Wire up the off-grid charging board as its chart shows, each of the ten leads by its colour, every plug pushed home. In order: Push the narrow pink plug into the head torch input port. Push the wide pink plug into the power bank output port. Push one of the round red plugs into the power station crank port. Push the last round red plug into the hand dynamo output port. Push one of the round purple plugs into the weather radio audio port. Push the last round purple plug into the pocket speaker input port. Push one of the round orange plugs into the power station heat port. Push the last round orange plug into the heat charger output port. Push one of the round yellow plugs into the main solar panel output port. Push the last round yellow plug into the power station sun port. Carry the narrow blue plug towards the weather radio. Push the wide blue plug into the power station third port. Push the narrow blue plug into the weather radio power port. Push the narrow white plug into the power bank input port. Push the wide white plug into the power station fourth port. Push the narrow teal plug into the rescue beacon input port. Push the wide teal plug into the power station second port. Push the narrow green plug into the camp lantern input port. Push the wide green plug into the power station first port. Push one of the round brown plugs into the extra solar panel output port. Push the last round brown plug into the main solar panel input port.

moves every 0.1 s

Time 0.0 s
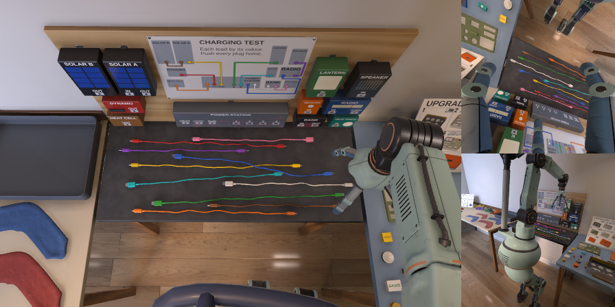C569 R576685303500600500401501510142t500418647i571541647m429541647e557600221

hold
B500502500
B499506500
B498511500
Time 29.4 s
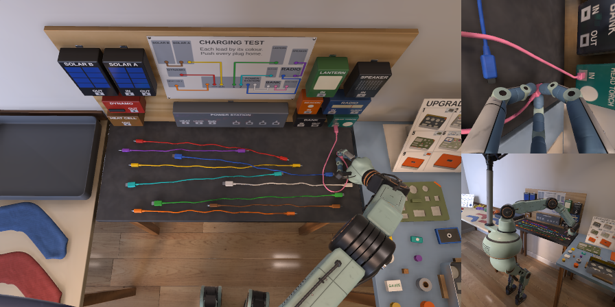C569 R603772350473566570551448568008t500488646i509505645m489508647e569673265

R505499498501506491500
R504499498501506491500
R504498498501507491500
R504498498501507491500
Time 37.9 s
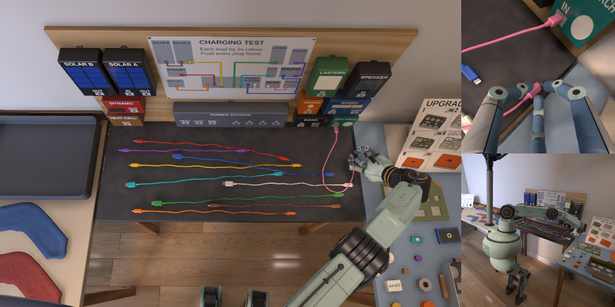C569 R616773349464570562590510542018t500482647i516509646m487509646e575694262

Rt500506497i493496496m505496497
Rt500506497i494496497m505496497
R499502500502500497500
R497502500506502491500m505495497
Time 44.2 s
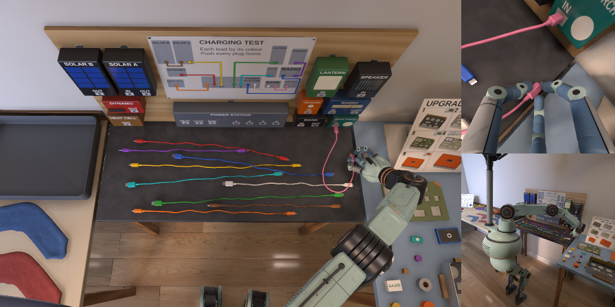C569 R616773349469570565592503540018t500481646i515508645m487510645e574687263

R496504500506501491500
R495504500507502489500
R495504499508502488500
R495503499508502487500
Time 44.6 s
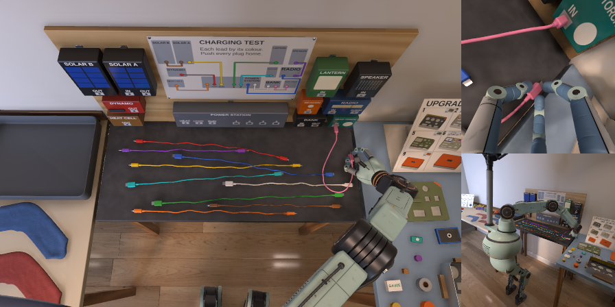C569 R614774350481567572591485538019t500481647i515508645m487510645e572677264

R495503499508502487500
R495503499508501487500t500502499m498497500
R495503498507500487500
R497503498505500490500m499497500
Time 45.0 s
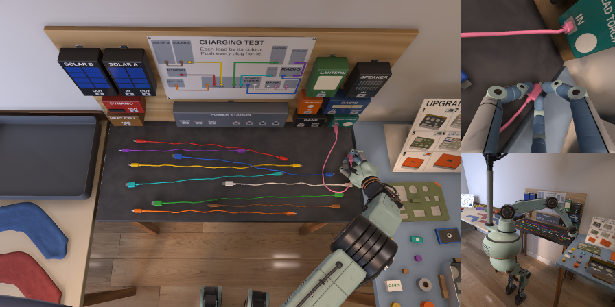C569 R613774349493561579588466534019t500482646i515508645m486510646e569672265

R499503499503500495500
R500503499500500499500t500499501m501497499
R501503499499501502500m502497499
hold
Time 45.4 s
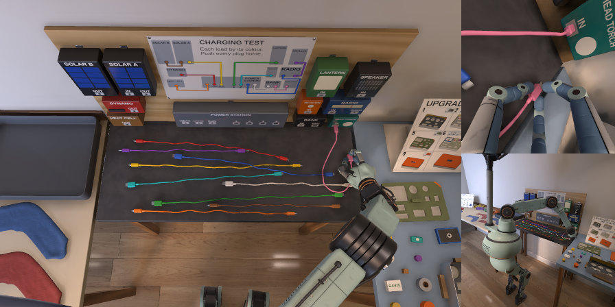C569 R612774349497558581586460532019t500484645i515508645m485511646e569671265

hold
hold
Rt500502500i495498498m508494496
Rt500507497i489494494m514491492
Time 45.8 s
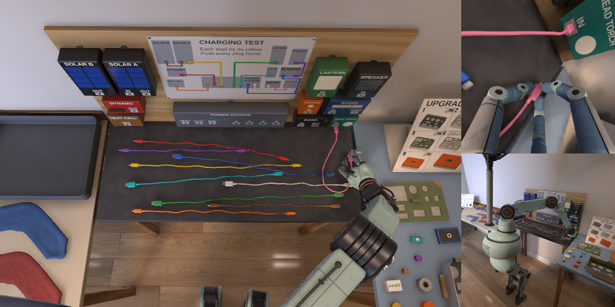C569 R612774349497558581586461532016t500484646i513507644m487511646e569671265

Rt500511495i484491491m519488488
Ri488493493m515487490
Rt500512494i493496496m511485491
Ri494497497
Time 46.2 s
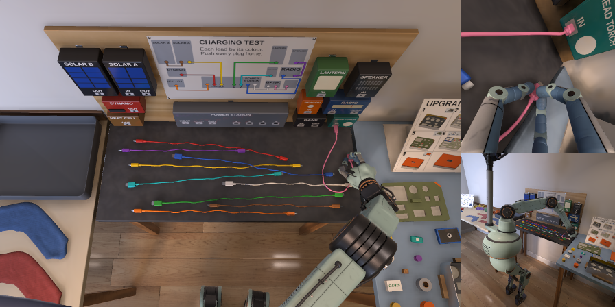C569 R612774349496558581586461532007t500484645i505502640m492512644e569671265

R501497500i494498497m510484491
R501487500
R500475500t500511495i497500499m507485493
R497468500t500508497i500502501m504486495
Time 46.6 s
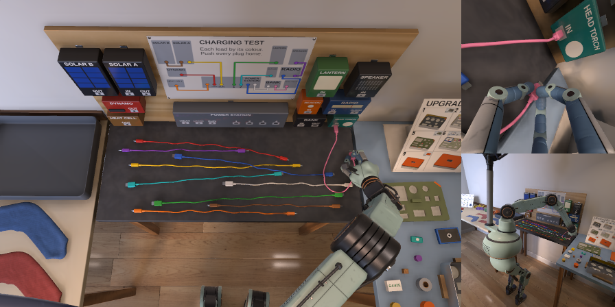C569 R612767349497558581586461532007t500484646i504502640m491511644e568667264

R492464500
R485460501t500509496m505486495
R475466504499501500500t500511495i499500499m506486494
R462479509499502500500t500510495i500499499m504488495
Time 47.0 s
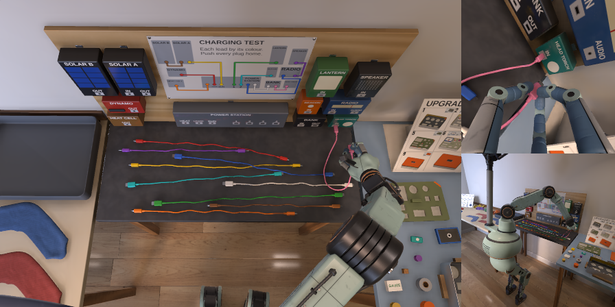C569 R604752350498559581587461531008t500483646i504504641m490510644e561651263

R454494513500502500500t500509496i502500501m503489497
R451502515501502500500t500508497i504501503m501491498
R456508516502501500500i504502502
R462511517502500500500i502501501
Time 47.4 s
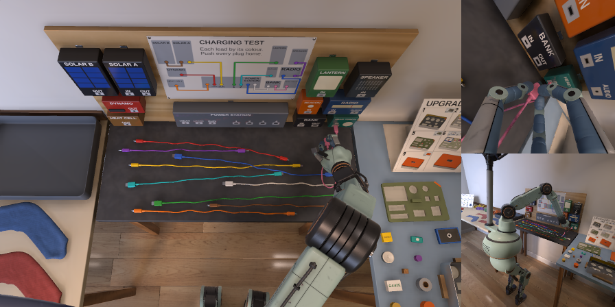C569 R584753357500557582587460528011t500483647i507504643m488509645e550646268

R474512517502499500500
R485510518
R492507518
R497505516
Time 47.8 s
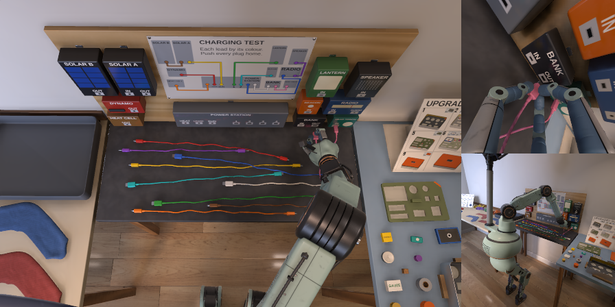C569 R578757365500556583587459528012t500483647i508504643m488509645e547650273

R500503512
R501502506
R500501503
hold
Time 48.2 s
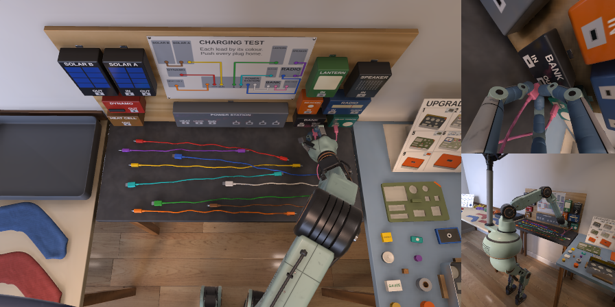C569 R578758368500556583587459528012t500483647i508504643m488509645e546653275

R500500501
hold
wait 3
R501500502498501499500
R502500504496502499500
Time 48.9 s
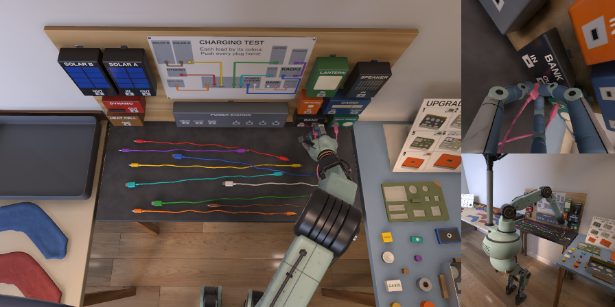C569 R578758368501558582587459528012t500483647i508504643m488509645e546653275

R502501504496502499500
R501502503
R502503503
R502503503
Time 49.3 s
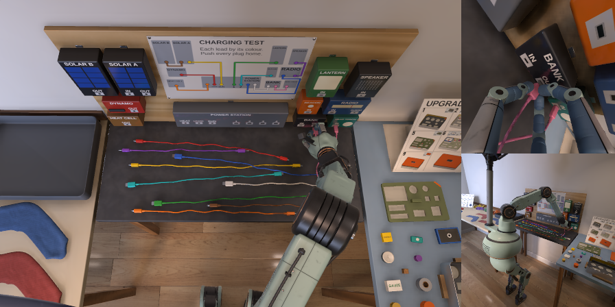C569 R579759370502560580587459528012t500483647i508504643m488509645e545653275

R501501504
R500500504
R500500505t500508496i498499499m506490495
R500501506t500510496i496498498m509489494
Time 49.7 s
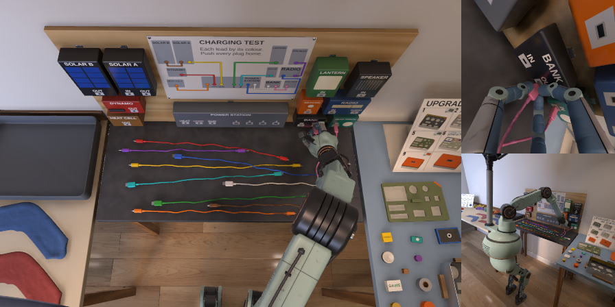C569 R579759371502560580587460528011t500482647i507504642m487508645e545654276

Rt500511495i495497497m510489493
Rt500513494i494497496m511488492
Rt500514493i495497496m513487491
Rt500515493i496497497m514487491
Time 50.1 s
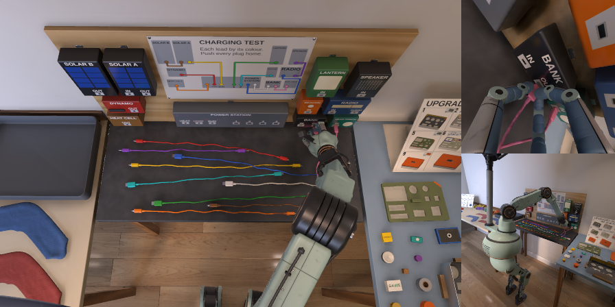C569 R579759371502560580587460528006t500483646i501501638m488508645e545654276

Rt500517492i495497497m516485489
R500500506499496500500t500518490i494497496m518484487
R501500509498494500500
R499500509499502500500
